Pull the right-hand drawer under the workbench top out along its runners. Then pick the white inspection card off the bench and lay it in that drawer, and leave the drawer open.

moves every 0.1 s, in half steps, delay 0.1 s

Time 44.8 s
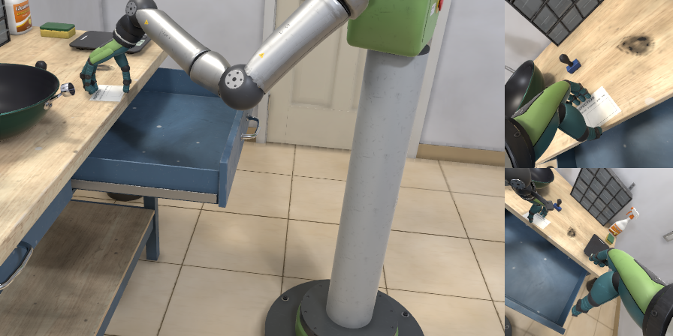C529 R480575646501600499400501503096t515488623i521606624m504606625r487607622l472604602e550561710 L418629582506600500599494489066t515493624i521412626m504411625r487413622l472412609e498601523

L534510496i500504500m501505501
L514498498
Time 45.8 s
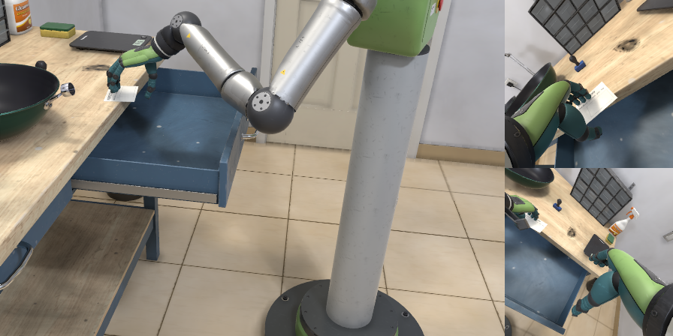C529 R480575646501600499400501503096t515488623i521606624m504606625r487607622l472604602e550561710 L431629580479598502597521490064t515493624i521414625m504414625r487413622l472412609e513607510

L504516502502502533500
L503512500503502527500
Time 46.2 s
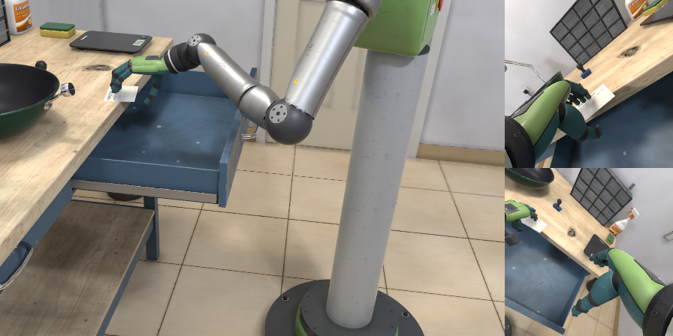C529 R480575646501600499400501503096t515488623i521606624m504606625r487607622l472604602e550561710 L431631580458591504590542490064t515493624i521414625m504414625r487413622l472412609e523611507

L500502500500500503500
hold
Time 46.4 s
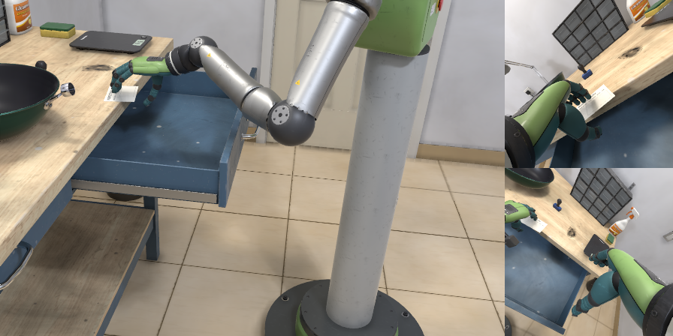C529 R480575646501600499400501503096t515488623i521606624m504606625r487607622l472604602e550561710 L431632580456590504589544490064t515493624i521414625m504414625r487413622l472412609e524612507

hold
L501502501501500507500t500495500i500503500m500503500r500503500l500504500e506502497
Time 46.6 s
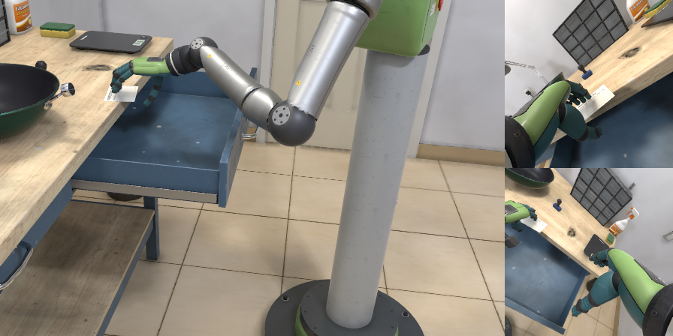C529 R480575646501600500400501503096t515488623i521606624m504606625r487607622l472604602e550561710 L431632580456590504589544490064t515493624i521414625m504414625r487413622l472412609e525612507

L500502503503500519500t500490500i500509500m500509500r500509500l500509500e520508498
L500504503504500529500t500487500i500512500m500512500r500512500l500512500
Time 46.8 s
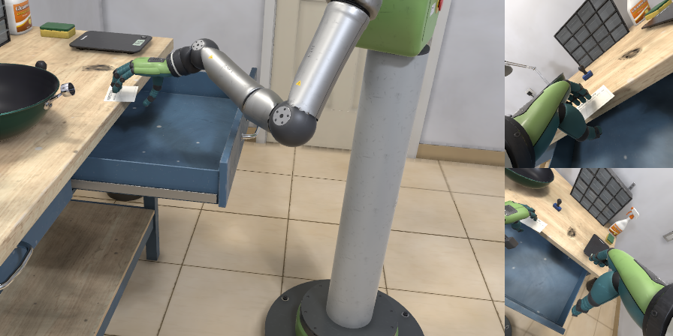C529 R480575646501600500400501503096t515488623i521606624m504606625r487607622l472604602e550561710 L431632580452588505587548490059t515490624i521416625m504416625r487415622l473415609e525612506

L498504504504500534500t500488500i500512500m500512500r500512500l500511500
L498506504504500537500t500490500i500512500m500512500r500512500l500512500
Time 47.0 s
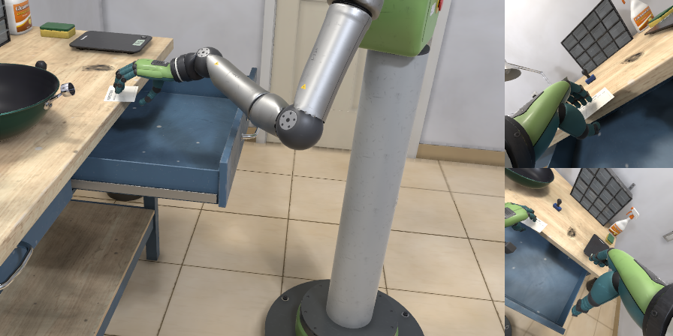C529 R480575646501600499400501503096t515488623i521606624m504606625r487607622l472604602e550561710 L431632581443582506581558491042t515482624i521424626m504424625r487424622l473423609e529614507

L500506506504500534500t500491500i500505500m500505500r500505500l500505500
L500506506503500527500t500498500i500505500m500505500r500505500l500505500
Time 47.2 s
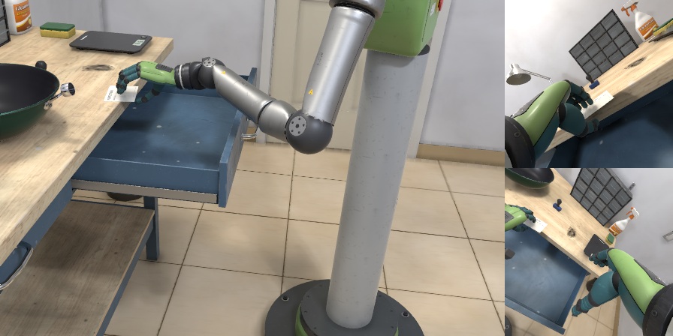C529 R480575646501600499400501503096t515488623i521606624m504606625r487607622l472604602e550561710 L430632581432573507573568492029t515476624i521432626m504431625r487431622l472430609e534617509

L500504503502500520500t500498500i500503500m500503500r500503500l500502500
Lt500499500m500501500
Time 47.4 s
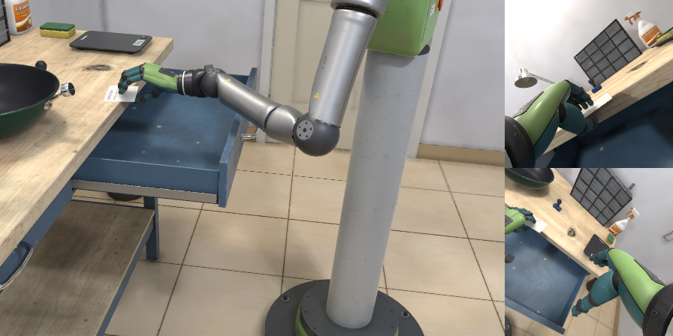C529 R480575646501600499400501503096t515488623i521606624m504606625r487607622l472604602e550561710 L430632582426567508566575493025t515474624i521433626m504433625r487433622l473431609e538620512

Lt501488497i500507498m500503499
Lt499500500i500501500m500501500
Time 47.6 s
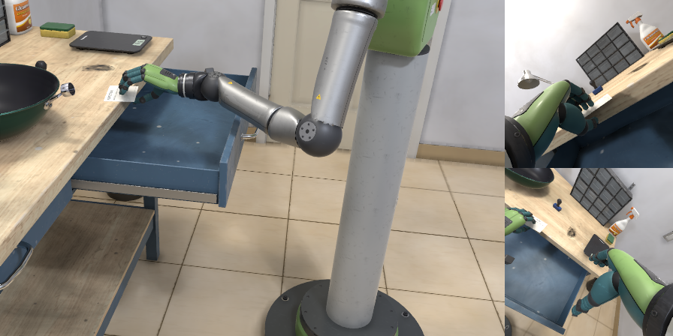C529 R480575646501600500400501503096t515488623i521606624m504606625r487607622l472604602e550561710 L430632582424565508564576493023t515473624i521435625m504434625r487434622l473432609e540621513

Lt500493498i500504499m500503499
Lt499503502i500500501m500501501r500503500l500503500
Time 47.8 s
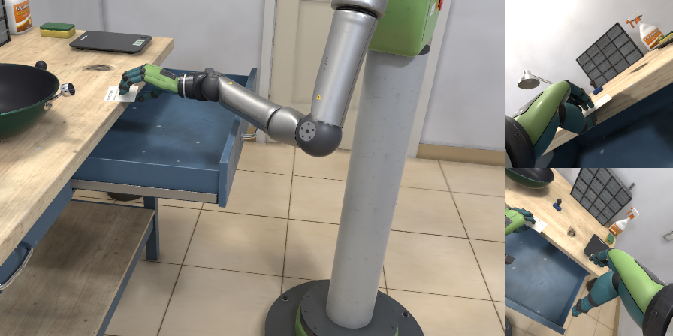C529 R480575646501600500400501503096t515488623i521606624m504606625r487607622l472604602e550561710 L430632582424565508564576493017t515469623i521438625m504436625r487434622l473432609e540621513

Lt500499501i500503500m500504500r500505500l500505500
Lt500500501i500503500m500504500r500505500l500505500
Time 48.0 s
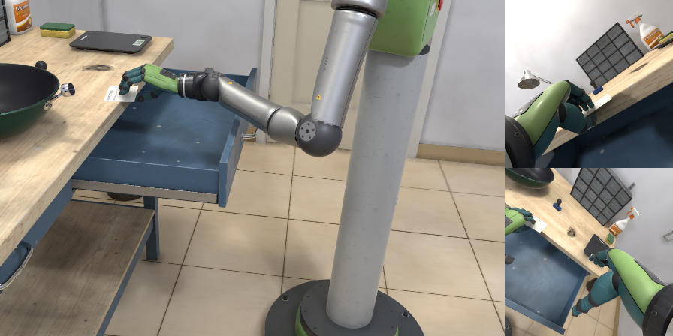C529 R480575646501600500400501503096t515488623i521606624m504606625r487607622l472604602e550561710 L430632582424565508564576493015t515468624i521439625m504437625r487436622l473434609e540621513

Lt500496500i500505500m500505500r500505500l500505500
Lt500496500m500504500r500505500l500505500
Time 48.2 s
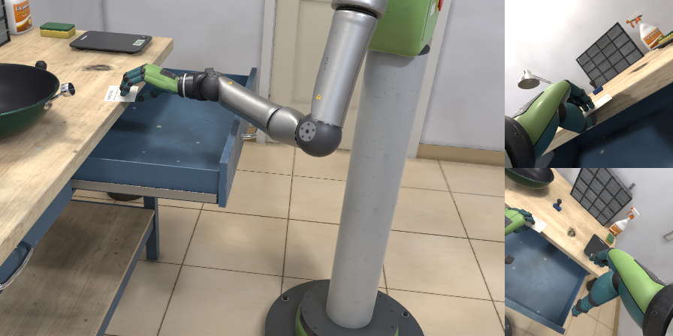C529 R480575646501600500400501503096t515488623i521606624m504606625r487607622l472604602e550561710 L430632582424565508564576493012t515468624i521441625m504440625r487439622l473437609e540621513

Lt500496500i500499500m500499500r500505500l500505500
Lt500496500m500499500r500506500l500506500
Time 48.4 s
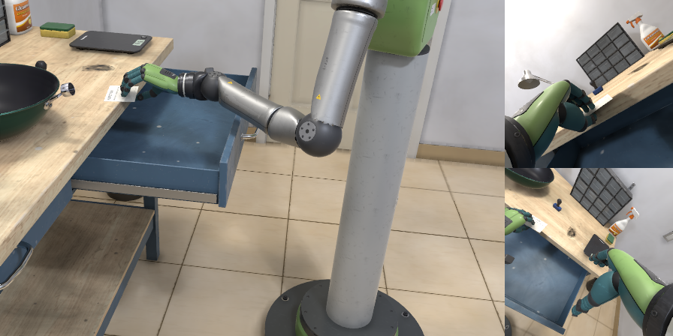C529 R480575646501600500400501503096t515488623i521606624m504606625r487607622l472604602e550561710 L430632582424565508564576493008t515465624i521442626m504441625r487443622l473441609e540621513

Lt500496500r500506500l500506500
Lt500499500i500501500m500501500r500502499l500501500
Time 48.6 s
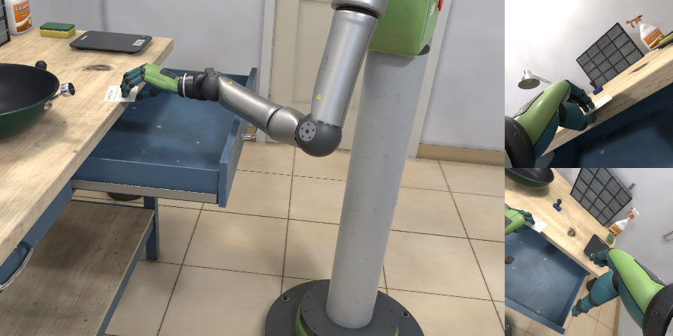C529 R480575646501600500400501503096t515488623i521606624m504606625r487607622l472604602e550561710 L430632582424565508564576493008t515464625i521440625m504440625r487444622l472444609e540621513

Lt500495498i500504499m500502499
L500500500t501491497i500506499m500503499
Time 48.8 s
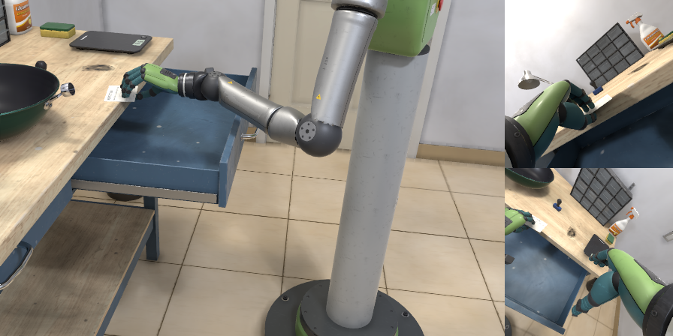C529 R480575646501600500400501503096t515488623i521606624m504606625r487607622l472604602e550561710 L430632582424565508564576493008t515464625i521441625m504441625r487444623l473445609e540621513

L500486500501500501500t501490496i500505498r501503499
L503472500t501490497i500506498m500504499
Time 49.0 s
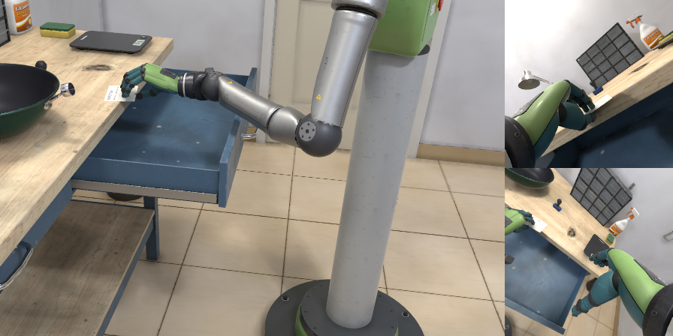C529 R480575646501600500400501503096t515488623i521606624m504606625r487607622l472604602e550561710 L430632582424564508564577493005t515461624i521442625m504441625r487445622l473444609e540621513

L507464499500500497500t500493498l500501500e488490484
L516462499499500496500t500496499i499506498r500502499e488488478
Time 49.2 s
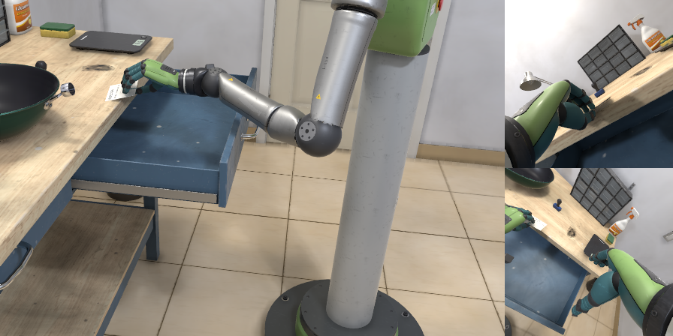C529 R480575646501600500400501503096t515488623i521606624m504606625r487607622l472604602e550561710 L430628582424564508564577493000t516458623i521443625m504443624r488446622l473444609e540620512

L533466498499500493500t500496499r500502499
L547474495499500487500r500501500
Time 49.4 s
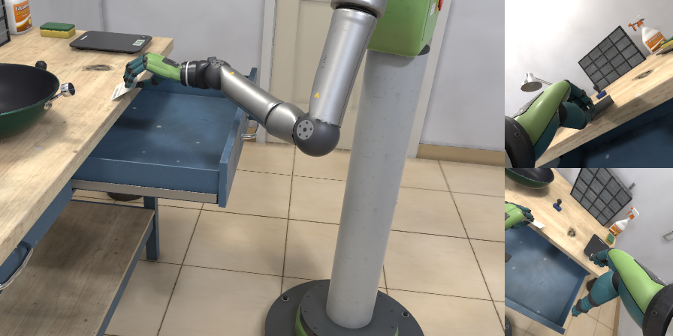C529 R480575646501600500400501503096t515488623i521606624m504606625r487607622l472604602e550561710 L432624582425566508565575493000t516457623i521444624m504444624r488447621l473445609e538619510

L547482495499500487500i500505499l500501500
L539490495499500490500
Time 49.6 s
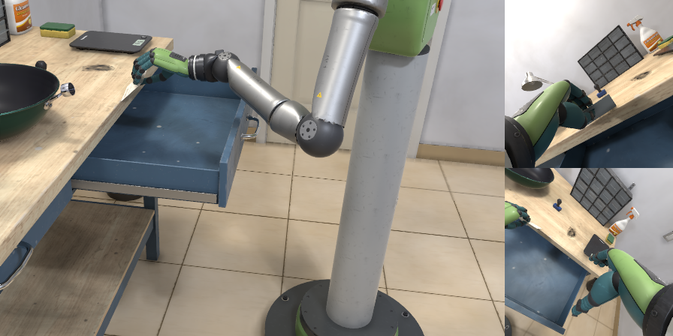C529 R480575646501600499400501503096t515488623i521606624m504606625r487607622l472604602e550561710 L438622581428569508569572493000t515457623i520445624m504445624r488447621l473445609e539618507

L523496498t500495498i500505498r500502499
L507498499499500499500i500505498m500501500
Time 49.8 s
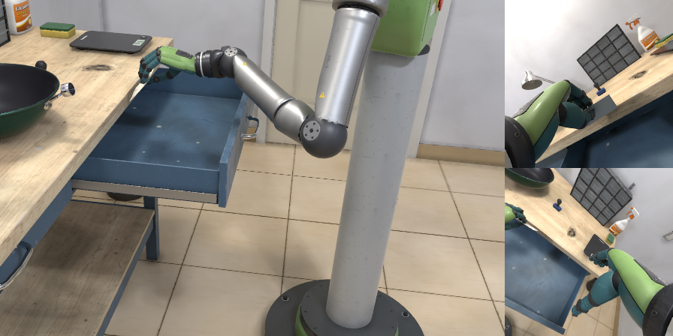C529 R480575646501600499400501503096t515488623i521606624m504606625r487607622l472604602e550561710 L442621581431572508571570493000t515457623i521445625m504445624r488447622l473446609e541617505

hold
hold
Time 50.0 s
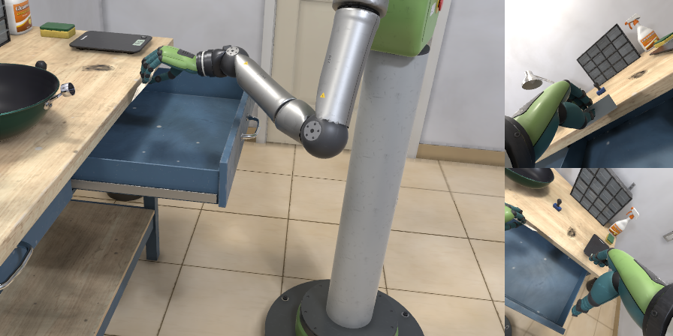C529 R480575646501600499400501503096t515488623i521606624m504606625r487607622l472604602e550561710 L442621581431572507571570492000t515457623i521445625m504445624r487447621l473446609e541617505

L497514505500500492500t500496499
L495530510498500483500t500497499i500504499
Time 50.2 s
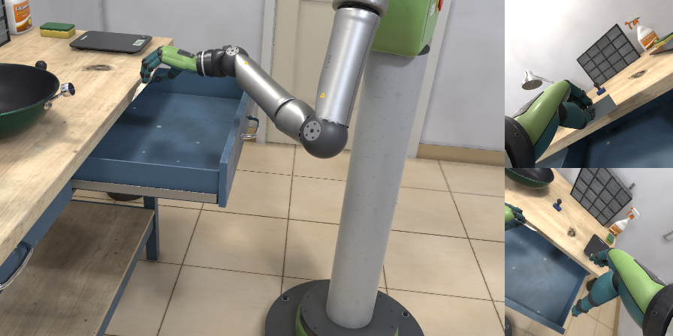C529 R480575646501600500400501503096t515488623i521606624m504606625r487607622l472604602e550561710 L442621581431572507572569492000t515457623i521445625m504445624r487448621l473446609e541617505

L492544512497500473500t500498500e470496508
L492554515498500467500t500499500i500503499m500499500l500501500e464496514
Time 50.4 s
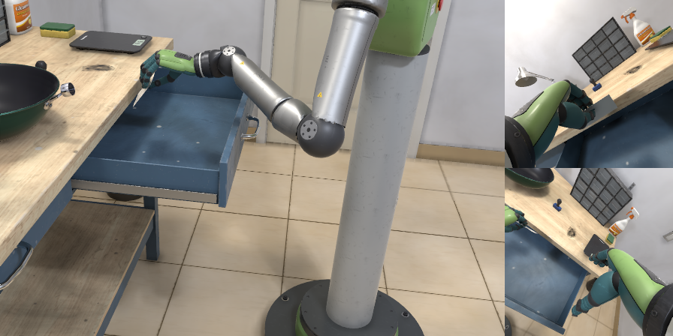C529 R480575646501600500400501503096t515488623i521606624m504606625r487607622l472604602e550561710 L442626582437578507577563492000t515458623i521445625m504445624r487448621l473446609e540618506

L491560516495500464500e465500521
L492566518495500464500e467502527
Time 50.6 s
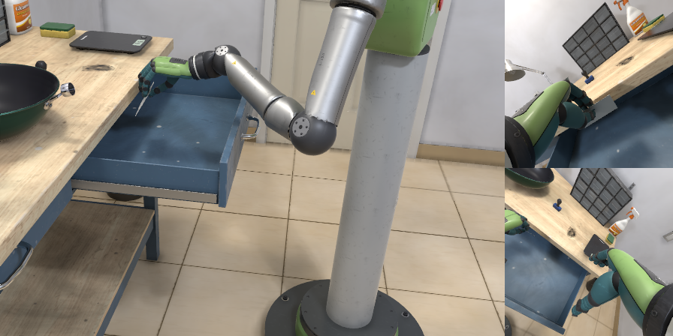C529 R480575646501600500400501503096t515488623i521606624m504606625r487607622l472604602e550561710 L441632584448585506585552491000t515459624i521446625m504445624r487448621l473447609e536617507

L488574516496500469500e472504528
L486580518499500474500e480506529
